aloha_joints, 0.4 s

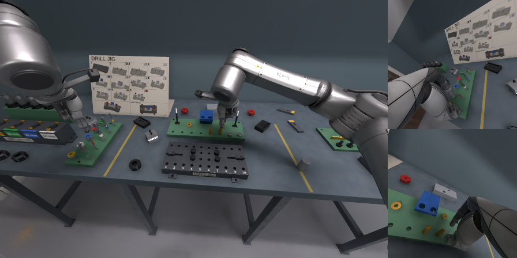R joints 81 41 -57 99 -127 103 -96, 636 -70 93, -1 -1 -100, 94 -33 0, 11, tips 15 31 134, 16 70 136, 7 47 80, -11 43 71. L joints 119 98 -100 128 -100 91 -85, 462 373 188, 0 -1 -100, -71 -71 0, 15, tips 15 -28 134, 16 -73 135, 7 -47 80, -11 -43 71. Torso joints 619. Base. Head 5 40. Camera 140 11 467, 76 6 -65, 9 -100 0
[2.085, 1.703, -1.753, 2.233, -1.749, 1.595, -1.488, 0.15, 0.015, -0.028, 0.134, 0.016, -0.073, 0.135, 0.007, -0.047, 0.080, -0.011, -0.043, 0.071, 1.407, 0.720, -1.003, 1.730, -2.219, 1.791, -1.678, 0.11, 0.015, 0.031, 0.134, 0.016, 0.070, 0.136, 0.007, 0.047, 0.080, -0.011, 0.043, 0.071, 0.619, 0.000, 0.000, 0.000, 0.087, 0.699]

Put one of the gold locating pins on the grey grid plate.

[2.083, 1.729, -1.749, 2.226, -1.756, 1.594, -1.524, 0.14, 0.015, -0.028, 0.134, 0.016, -0.072, 0.135, 0.007, -0.046, 0.079, -0.011, -0.043, 0.071, 1.407, 0.702, -1.010, 1.712, -2.233, 1.783, -1.666, 0.11, 0.015, 0.031, 0.134, 0.016, 0.070, 0.136, 0.007, 0.047, 0.081, -0.011, 0.043, 0.070, 0.619, 0.000, 0.000, 0.000, 0.086, 0.699]
